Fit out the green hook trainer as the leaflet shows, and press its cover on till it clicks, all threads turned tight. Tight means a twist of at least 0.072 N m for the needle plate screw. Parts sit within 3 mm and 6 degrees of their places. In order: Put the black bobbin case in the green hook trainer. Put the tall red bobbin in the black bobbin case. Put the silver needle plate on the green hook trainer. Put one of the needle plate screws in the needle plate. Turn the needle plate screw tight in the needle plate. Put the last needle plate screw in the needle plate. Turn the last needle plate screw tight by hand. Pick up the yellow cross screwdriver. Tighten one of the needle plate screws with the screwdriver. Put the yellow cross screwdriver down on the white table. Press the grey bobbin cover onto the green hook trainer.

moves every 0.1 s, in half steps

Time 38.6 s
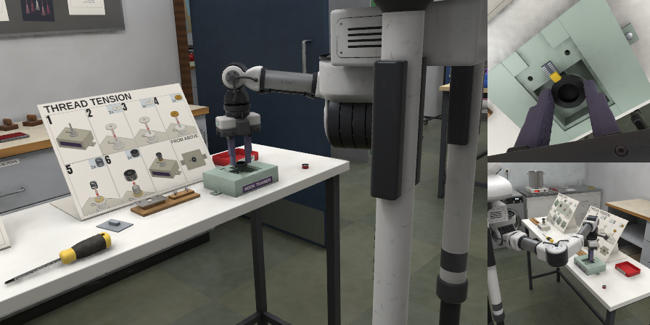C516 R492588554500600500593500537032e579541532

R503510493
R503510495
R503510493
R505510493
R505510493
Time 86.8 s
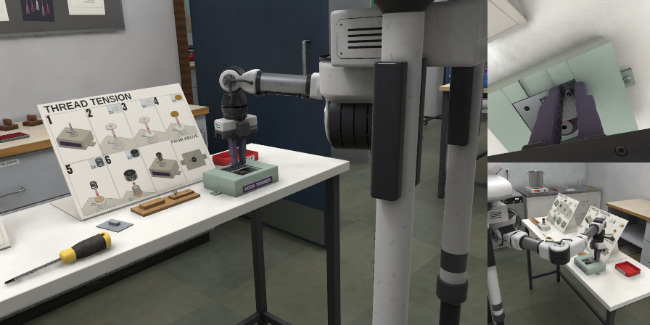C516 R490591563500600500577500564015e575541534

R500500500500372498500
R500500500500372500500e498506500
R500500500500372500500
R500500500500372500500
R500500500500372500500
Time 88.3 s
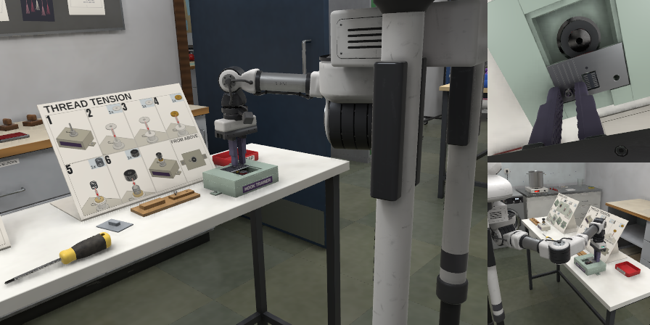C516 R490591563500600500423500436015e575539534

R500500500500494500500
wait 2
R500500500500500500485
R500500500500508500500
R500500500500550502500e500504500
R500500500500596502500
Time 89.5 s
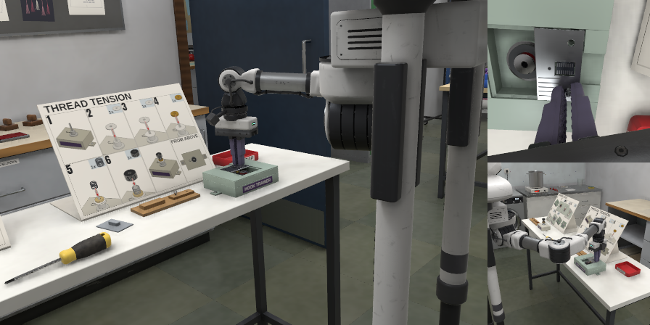C516 R490591563500600500419500559007e575539534

R500500500500628502500
R500500500500626502500
R500500500500626502500
R500500500500628502500
R500500500500628500500
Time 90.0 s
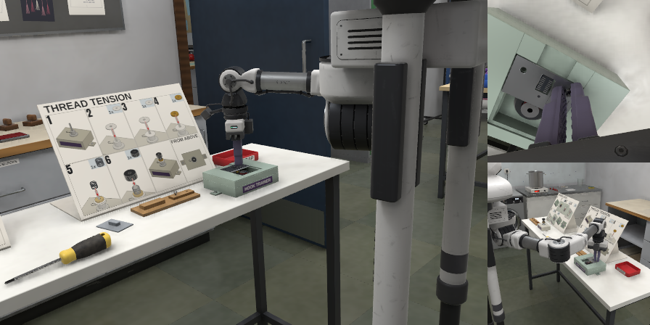C516 R490591563500600500518500598007e575538533

R500500500500628500500
R500500500500628500500
R500500502500628502500
R500500502500628502500
R500500502500628502500
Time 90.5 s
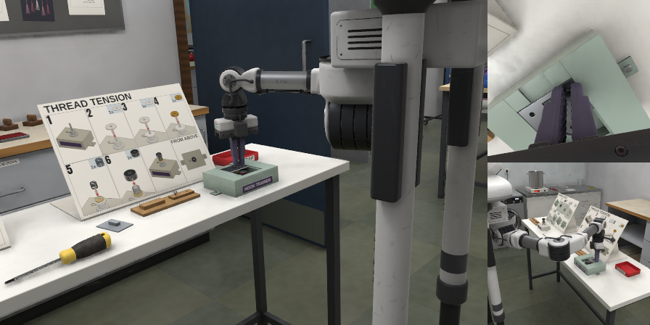C516 R490591563500600500596500527007e575536533

R500500502500628500500
R500500502500628500500
R500500502500628500500
R500500502500626500500
R500500502500626500500
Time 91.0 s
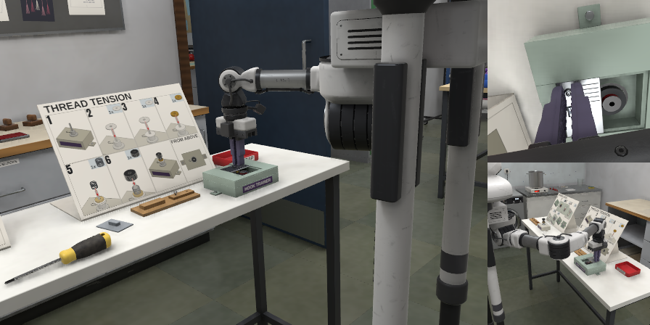C516 R490591563500600500567500426007e575534533

R500500502500628500500
R502500502500620500510
R502500502500578500508
R502500502502532500500
hold
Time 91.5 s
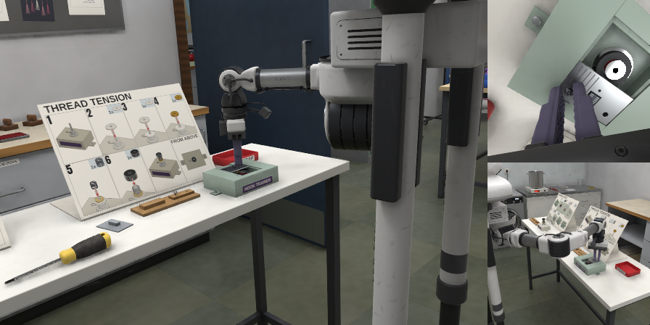C516 R490591563500600500504500400015e575532533

R500500500500500500500
hold
hold
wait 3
R500494500
R500488498500496500500
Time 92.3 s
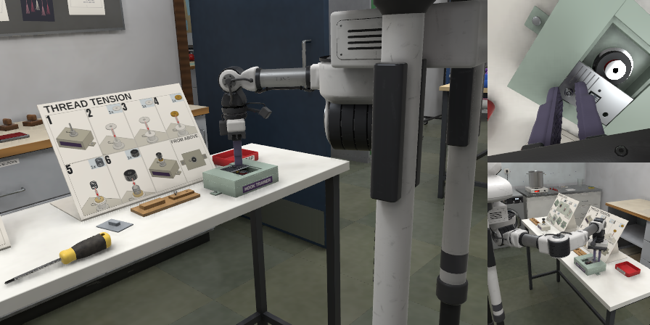C516 R490591563500600500505500400015e575532533

R487476489500472500500
R472470475500444500503
R457474464500420500500
R452486459500410500504
R452494459500404498500
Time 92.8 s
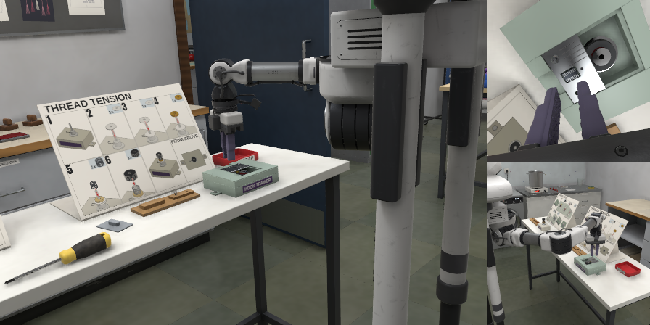C516 R483585557500600500552500415019e570530534

R452498457502404498500
R450500458500404500500
R450500458500404500503e461512509
R450502460500404500500e461516509
R452502457500402500500
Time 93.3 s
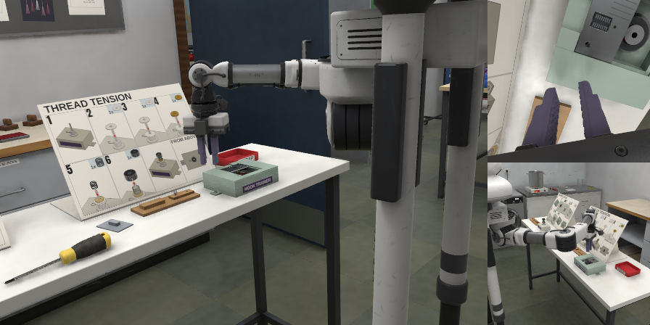C516 R471585546500600500599500483022e560532537

R452506457500402500500
R452510459500404500500
R452512461500404500500
R454514461500404500500
R454518461500404500500
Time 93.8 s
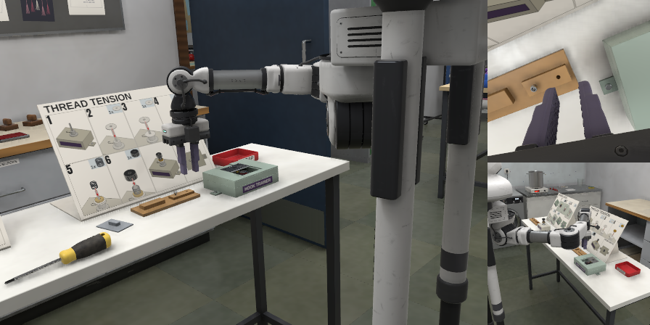C516 R459587536500600500578500563022e548533538

R457520462500408500500e455516500
R462520469500424500500e465520500
R472516477500442500500
R485506489500468500500
hold
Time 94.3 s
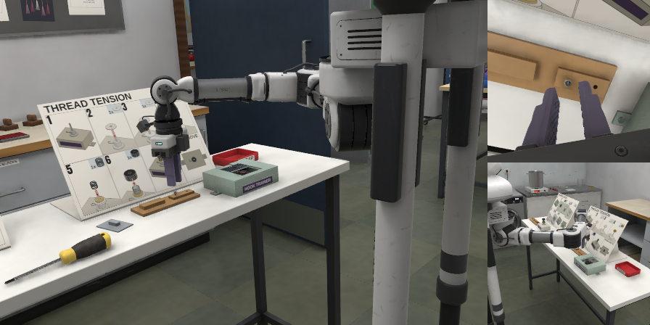C516 R451591529500600500529500596022e540537538

hold
R500514502
R500526502
R500530502
R500524500
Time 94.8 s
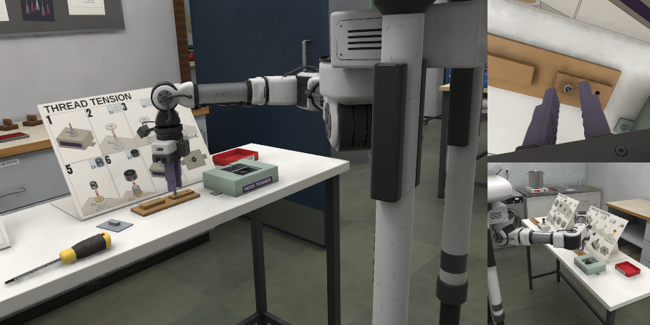C516 R451595529500600500529500596022e540539538

R500516500
R500510500
hold
R500502500
R500500500500500500478
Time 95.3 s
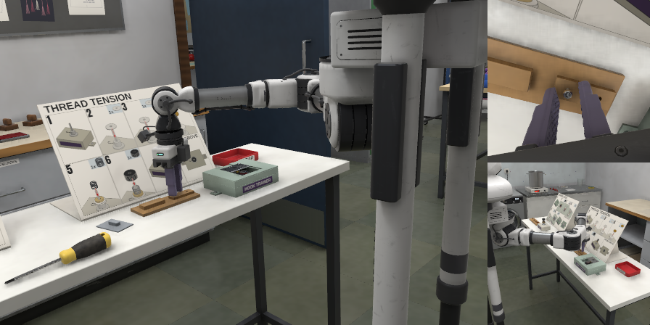C516 R451598529500600500529500596022e540540538

hold
hold
R500500500
hold
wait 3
R500490500
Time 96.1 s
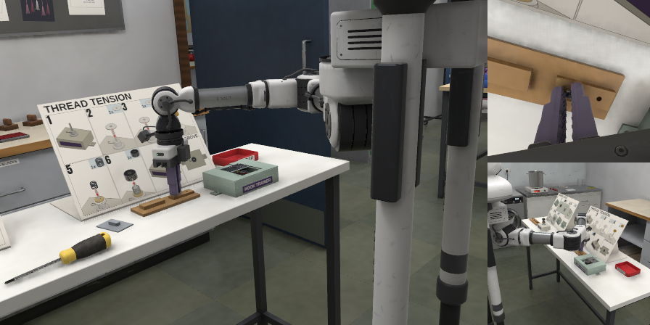C516 R451598529500600500529500596007e540540538

R502478502500494500500
R510464508500470500500
R522458516502442500500
R530460522502420500500
R532470526500408498500
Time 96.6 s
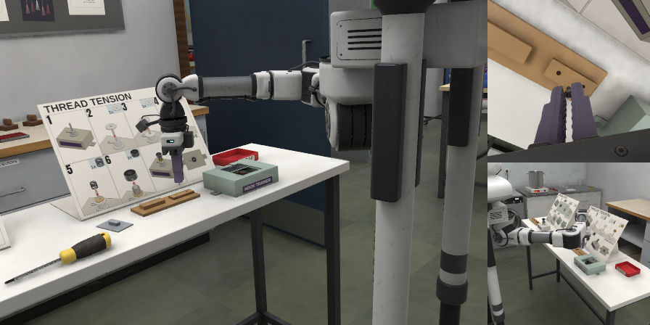C516 R454590532500600501494499600007e544535538

R535480529500402498500
R536482531500400498500
R538484531500400500500e539506500
R538486531500400500500e534506498
R538488531500400498500e536506498
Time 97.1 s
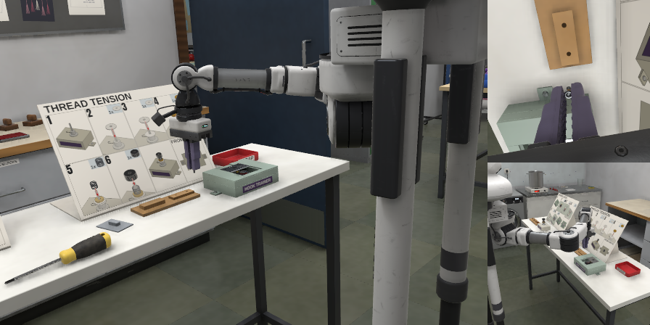C516 R463585540499600500420500560007e553535538

R537490529502400498500
R538490531502400498500
R539498530500400498500
R538500531500400498500
R535504529500400500500
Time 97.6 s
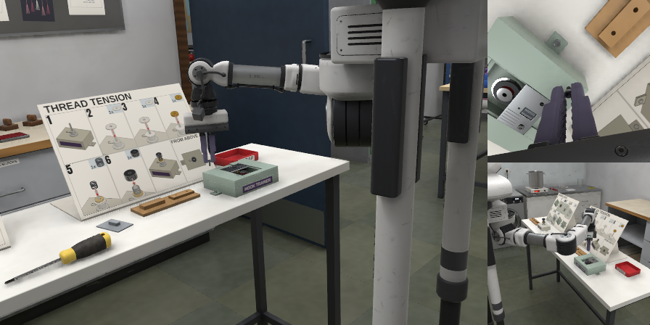C516 R473583547500600500403500477007e561535537

R535508529500400500500e529514493
R535512529500402498500
R530514524502412498500
R525512519502428500500
R515510511500458500500
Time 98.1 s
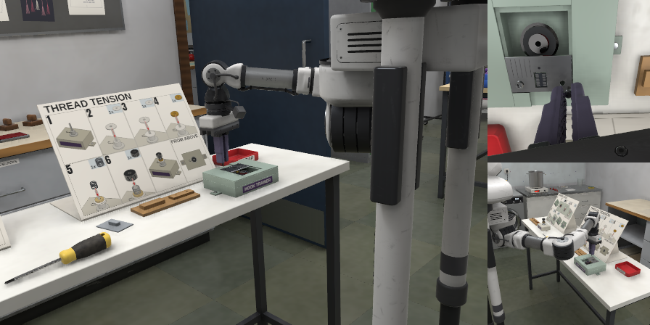C516 R481586554500600500448500415007e568538535

R505504505500484500500
hold
hold
hold
R500504500
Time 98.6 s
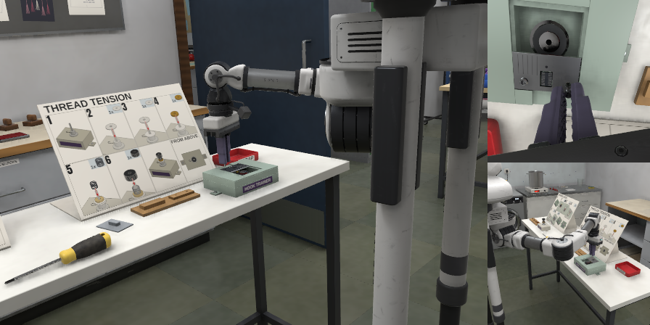C516 R481587554500600500454500411007e569539535

R500508500
R500512500
R500512502
R500510502
R500510500
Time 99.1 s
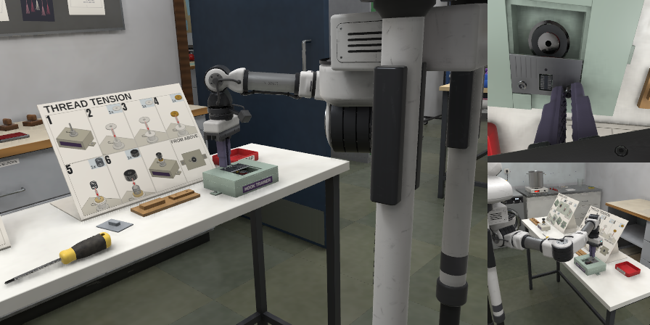C516 R481589554500600500454500411007e569540535

R500510500
R500512500
R500508500
hold
R500500500
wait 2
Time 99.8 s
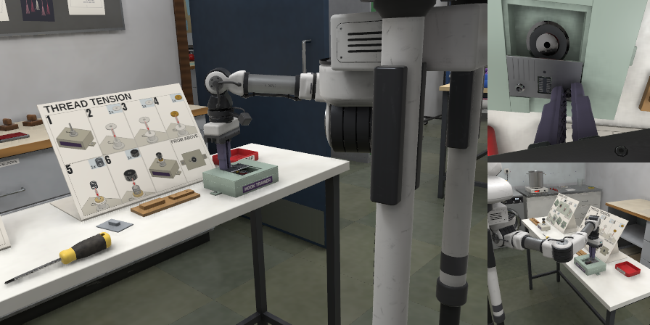C516 R481591554500600500454500411007e569541535

hold
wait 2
R500500500500548500500
R502500500500596500500
R502500500498622500500
R502500500498624502500
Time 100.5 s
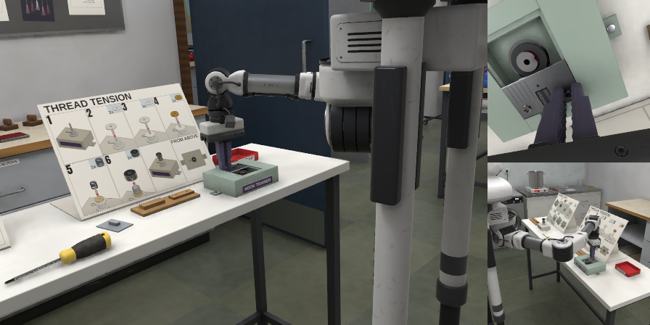C516 R481591554500600500410500456008e569540535

R502500500500624502500
R502500500500624500500e500506502
R502500500500624500500
R502500500500624500500
R502500500500624502500
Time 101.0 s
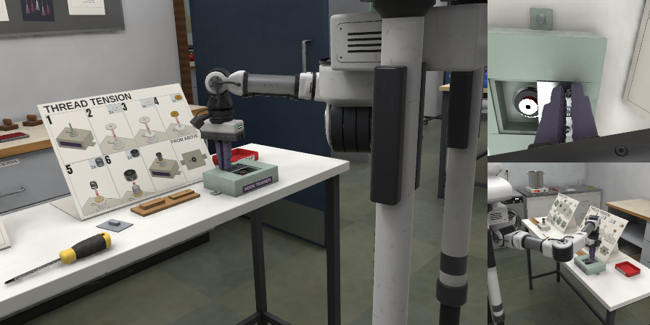C516 R481591554500600500419500559007e569540535

R502500500500624502500
R502500500500626502500
R502500500498626500500
R502500500498624500500e500506502
R502500500500624500500
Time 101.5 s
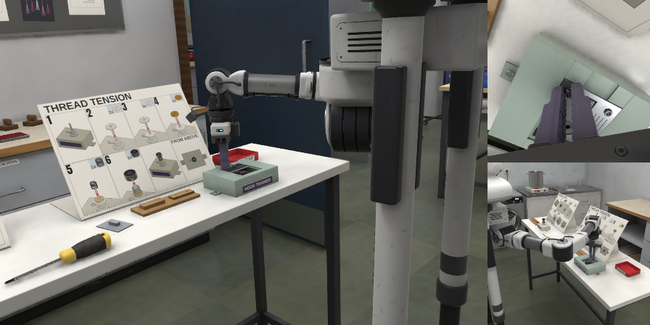C516 R481591554500600500515500599007e569540535

R502500500500624500500
R502500500500624500500
R502500500500624500500
R502500498500624500500
R502500498500626502500
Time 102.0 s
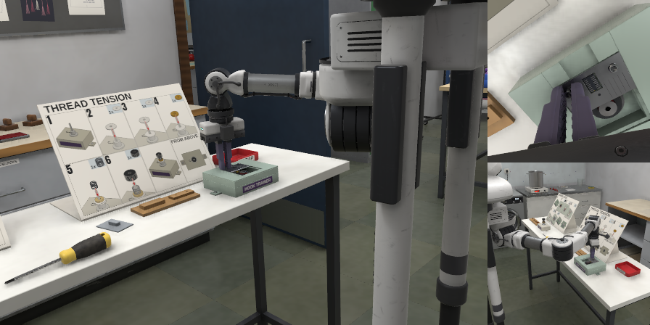C516 R481591554500600500595500532007e569539535

R502500498500626502500e502504500
R502500500498624500500
R502500500498624500500
R502500500498624500500
R500500500500624500500
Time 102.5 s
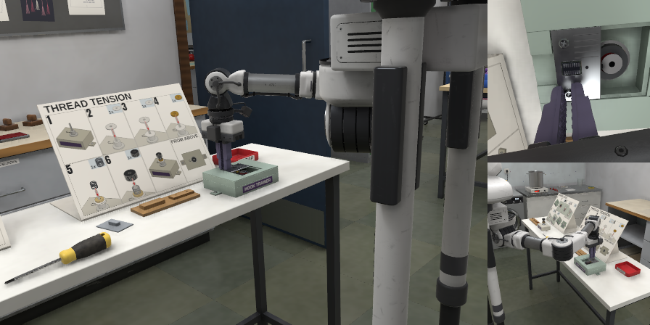C516 R481591554500600500572500431007e569539535

R500500500500624500500
R500500500500616502510e500500500
R502500500500576502507
R502500500500532500500
hold
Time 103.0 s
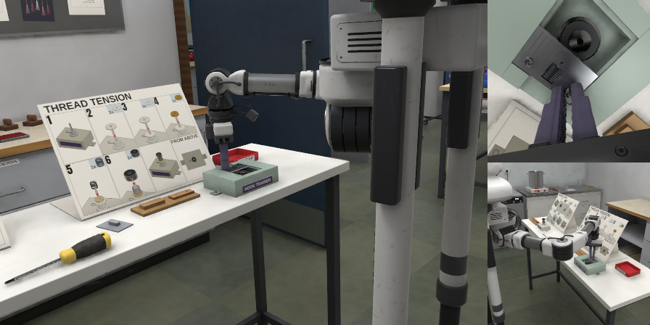C516 R481591554500600500513500401013e569538535

hold
hold
R498500500500492500500
R498500500500450500500
R500500500500404500500
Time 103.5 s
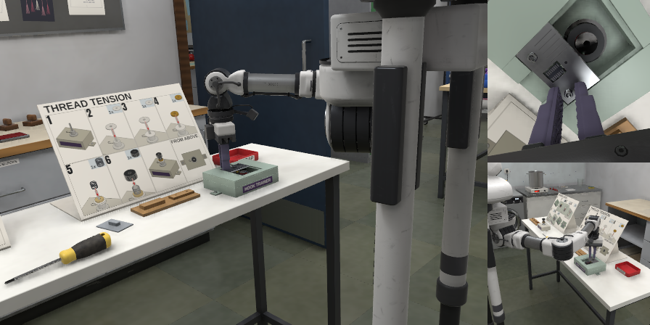C516 R481591554500600500535500406014e569538535

R502500500500378500500
R500500500500374498500e502506500
R500500500500372498500
R500500500500372498500
R500500500500372500500
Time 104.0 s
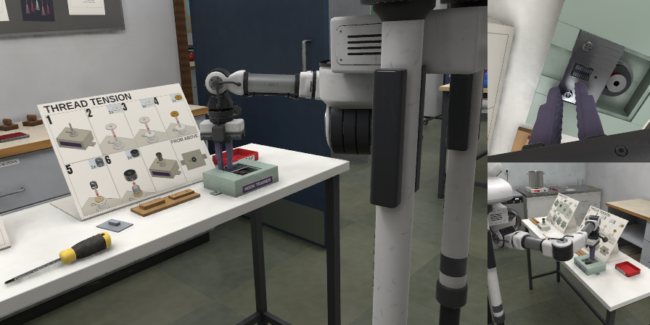C516 R481591554500600500599500489014e569539535

R500500500500372500500
R500502500500372500500
R500500500502372500500
R500500500502374500500e498508502
R500500500500374498500
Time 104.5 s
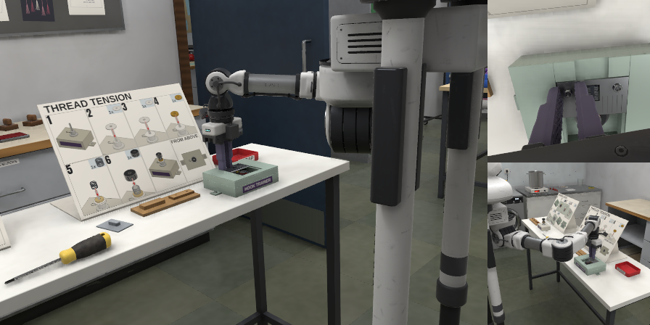C516 R481591554500600500553500585014e569540535

R500500500500372498500
R500502500500372500500
R500500500500372500500
R500500500500372500500
R500500500500372498500e498508502
